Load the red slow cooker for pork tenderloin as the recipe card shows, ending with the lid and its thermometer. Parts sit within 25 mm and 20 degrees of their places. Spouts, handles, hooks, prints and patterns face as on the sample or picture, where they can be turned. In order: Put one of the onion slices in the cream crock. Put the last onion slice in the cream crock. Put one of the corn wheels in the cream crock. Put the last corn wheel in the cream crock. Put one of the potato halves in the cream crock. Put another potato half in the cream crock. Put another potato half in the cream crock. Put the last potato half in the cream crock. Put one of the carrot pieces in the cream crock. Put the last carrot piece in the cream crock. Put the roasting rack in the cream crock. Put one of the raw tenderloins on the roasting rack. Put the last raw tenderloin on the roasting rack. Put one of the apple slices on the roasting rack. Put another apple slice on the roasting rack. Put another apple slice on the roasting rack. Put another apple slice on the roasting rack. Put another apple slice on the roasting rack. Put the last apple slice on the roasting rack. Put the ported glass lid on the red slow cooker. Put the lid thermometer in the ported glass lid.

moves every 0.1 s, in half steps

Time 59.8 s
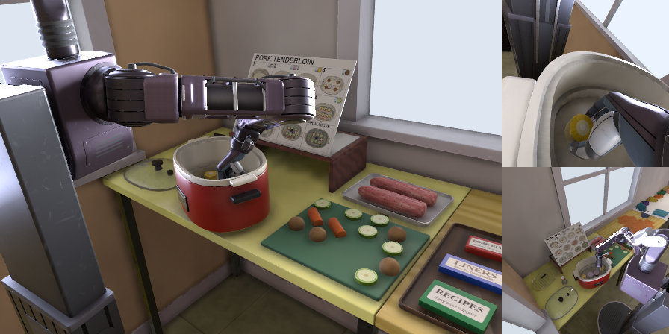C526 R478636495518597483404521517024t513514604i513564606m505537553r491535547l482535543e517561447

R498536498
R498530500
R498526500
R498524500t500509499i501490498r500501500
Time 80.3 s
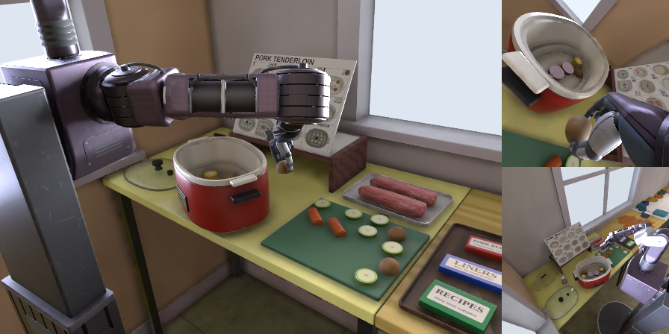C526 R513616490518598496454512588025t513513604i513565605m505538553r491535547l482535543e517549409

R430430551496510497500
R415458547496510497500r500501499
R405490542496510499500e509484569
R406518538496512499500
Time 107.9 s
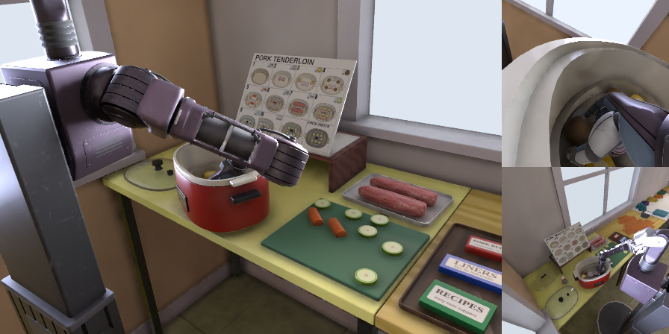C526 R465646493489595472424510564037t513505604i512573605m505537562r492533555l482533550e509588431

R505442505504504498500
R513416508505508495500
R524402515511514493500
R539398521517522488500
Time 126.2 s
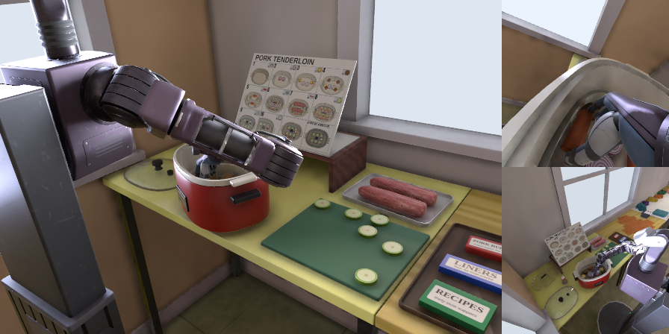C526 R453638506479596481454507588044t513501605i513577606m505538553r491535547l482535542e507591436

hold
hold
R500514500500502500500
R500530502500504500500
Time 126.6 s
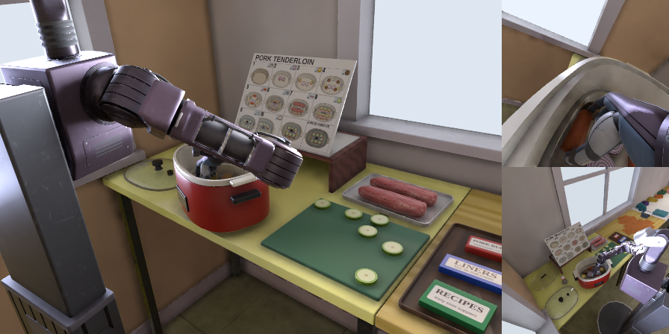C526 R453640506479596482454507589044t513501605i513577606m505538553r491535547l482535542e507591436

R498536500
R498530500
R498526500
R500524500t500509500i500491500r500501500
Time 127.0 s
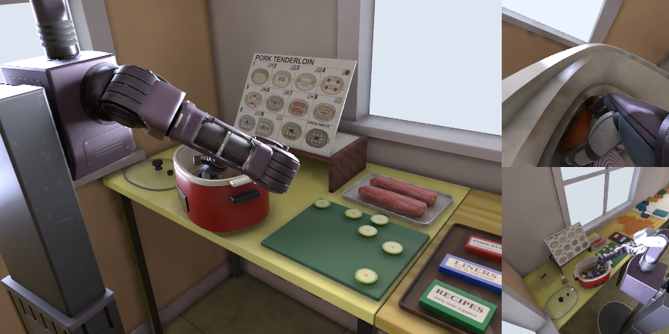C526 R453646506478596482455507589044t513501605i513577606m505538553r491535547l482535542e505594435

R498516500t500503500i500497500
Rt500499500i500501500r500499500
Rt500497500i500503500r500499500
Rt500496500i500504500
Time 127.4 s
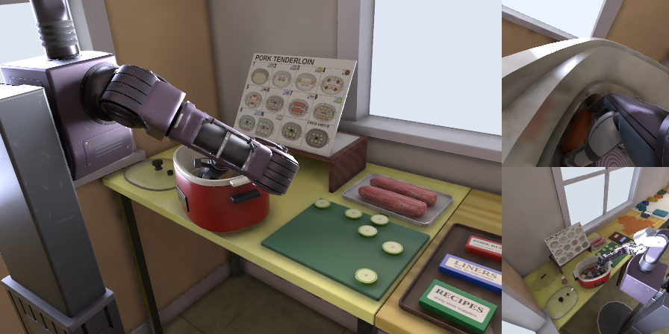C526 R453647506478596482455506589048t513499605i513580605m505538553r491535547l482535542e505595435

hold
Rt500497500i500503500m500499503r500500502l500499501
Rt500498500i500502500m500500505r500499503l500498504
Rt500498500i500502500m500500505r500499506l500499503
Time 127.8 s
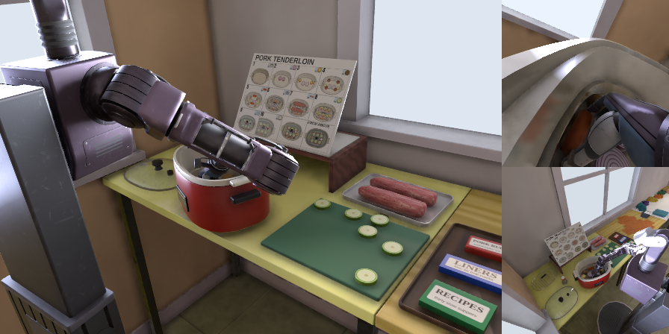C526 R453647506478596482455507589053t513495605i512584605m505538557r492534549l482534545e505595435

Rm500500505l501499505
Rm500499504
Rr500500502l501499502
Rr500500502l500500501
Rm500500501l500500501
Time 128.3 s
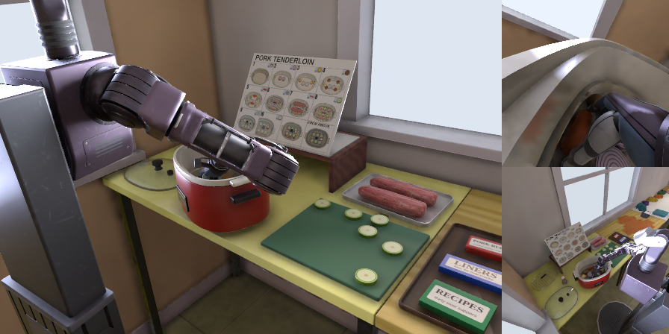C526 R453647506478596482455507589054t513494605i512585605m505537561r492534555l482533549e505595435

hold
Rm500500501r500500501l500500501
R500488500500502500500
R504468501500506500500
R521444503500514498500
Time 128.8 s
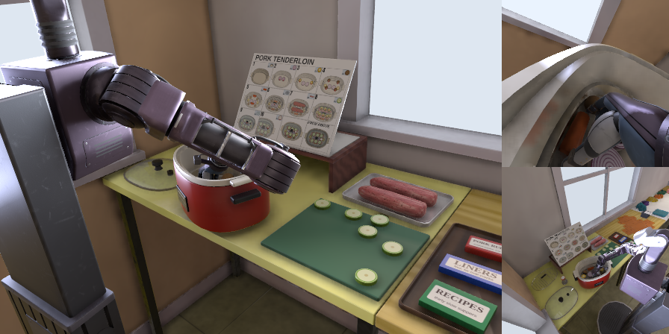C526 R454643506478596483457506590054t513494605i512585605m505537562r492534556l482533550e505594435

R543426509501528496500
R564416512503542494500t500511500i500489500
R578416514505554491500
R585418518505560489500t500510499i500491499
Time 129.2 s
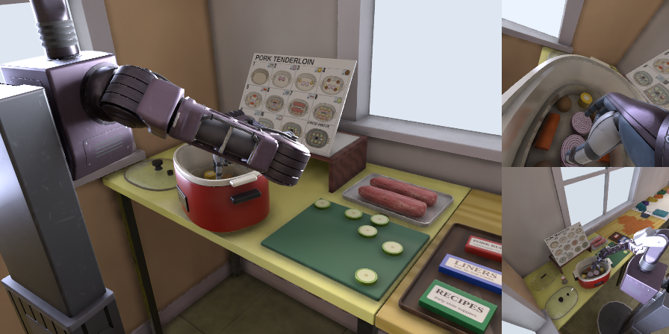C526 R467628509479597491486506599039t513504605i513574606m505537562r492534556l482533550e510587430

R587418519503562490500t500508499i500491499
R583418522501562490500t500511500i500489500
R575422521501558490500t500504500i500496500e519454510
R563436518501548492500t501508500i501493500m500500498r500500498l500500499e522446513
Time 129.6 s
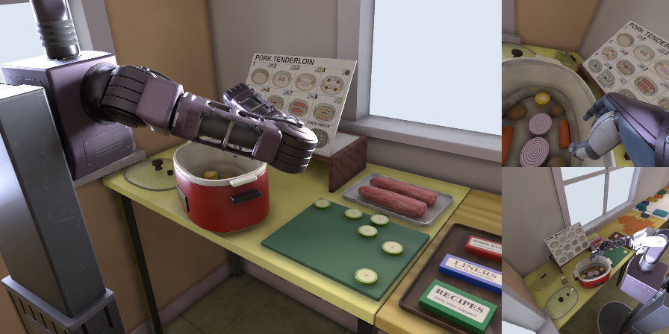C526 R484612513483599500526504596026t513512605i513565605m505537562r492534555l482533550e513579429

R546452514499534494500t500502500i500498500m499500500r500501500l501500500e520450512
R527472507500520496500t500503500m500500501r500500501e511468509
Rt500503500i500496500m500500501r500500501e504484503
Rt499500500i499500500
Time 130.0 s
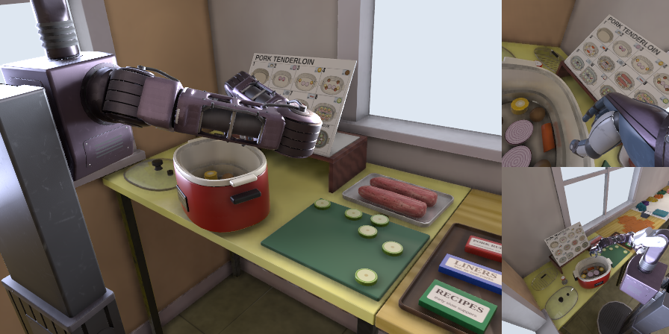C526 R489607514486599502538503592020t513516605i513561605m505537562r492534556l483533550e516572431

R496500500t499500500i500501500
Ri500502500
B500500501
B503502507
B509504518
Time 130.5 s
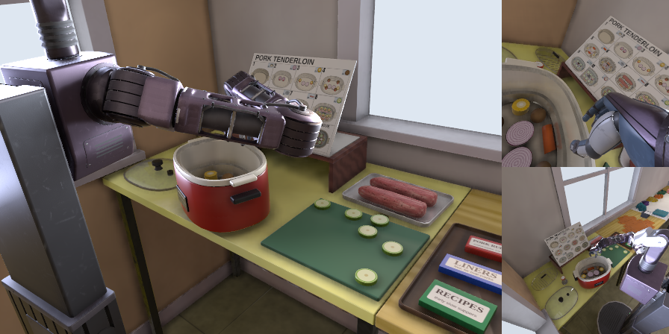C526 R488607516486599502537503593021t512516605i513563605m505537562r492534556l483533550e516572432

B516508531
B523511544
B528514555
B532517564
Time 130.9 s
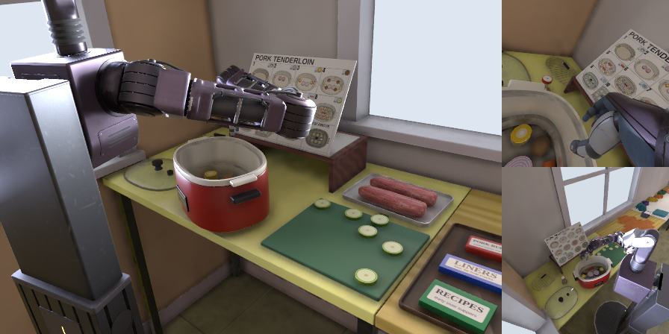C526 R477607539485599500523503597021t512516605i513563605m505537562r492534556l483533550e517572457

B535519571
B537520574
B537520576
B537521576
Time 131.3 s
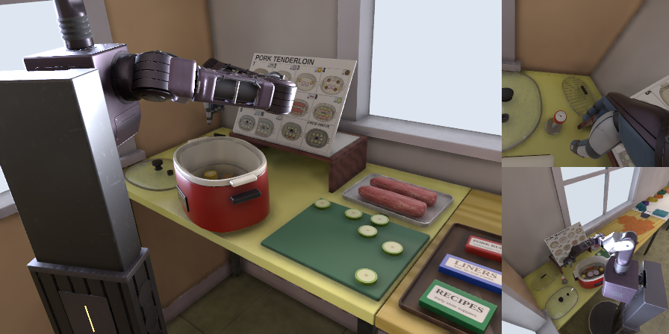C526 R454607572486599497501504600021t512516605i513563605m505537562r492534556l483533550e511572500

B535520573
B534518569
B530515560
B525513550
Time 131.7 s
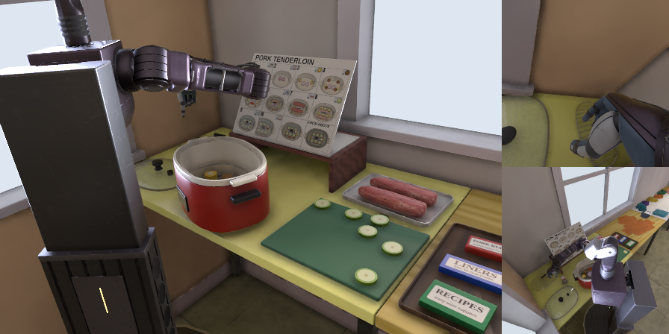C526 R427607596487599494482504598021t512516605i513563605m505537562r492534556l483533550e497572537

B519510538
B513507527
B506503513
hold
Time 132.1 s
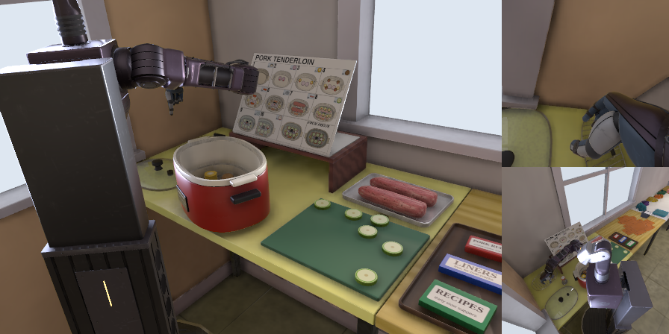C526 R417607603487599493475504597021t512516605i513563605m505537562r492534556l483533550e489572552

hold
hold
hold
hold
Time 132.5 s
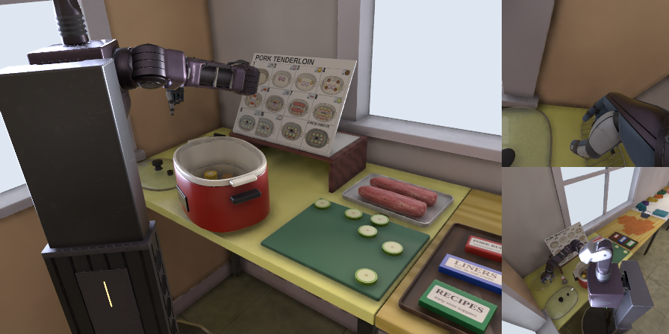C526 R417607602487599493476503597021t512516605i513563605m505537562r492534556l483533550e489572551

hold
hold
hold
R509506511502510498500e504492500
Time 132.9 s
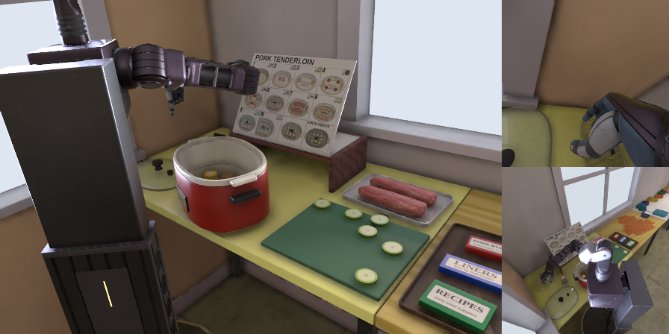C526 R418607602487599493476503597021t512516605i513563605m505537562r492534556l483533550e489572552

R523514525501520496500e504488501
R542524545501534496500e502492502
R556532558501544494500e499492506
R565536568503554492500e492488515
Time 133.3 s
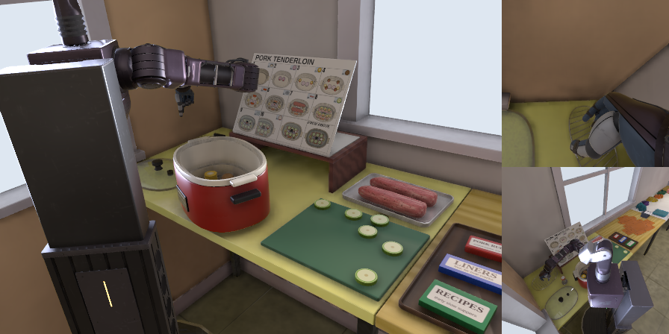C526 R427613612489599497500503600021t512516605i513563605m505537562r492534556l483533550e489571552

R568536574503558490500e485480526
R570540576503556490500e479484529
R570542574501550490500e475498527
R570548572501544492500e469516526
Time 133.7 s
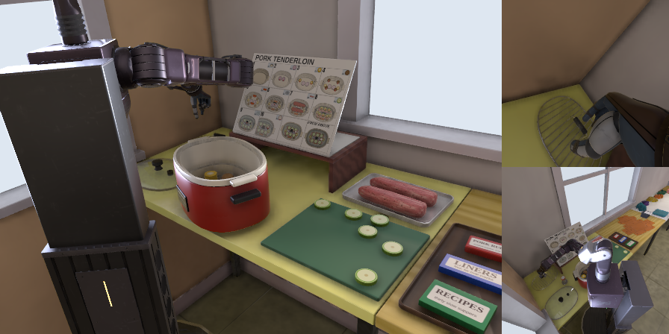C526 R441621627495600500535502594021t512516605i513563605m505537562r492534556l483533550e485568557

R567554570499538492500e467522524
R563560565499534494500e463524525
R553560554499528494500
R537552536501520496500
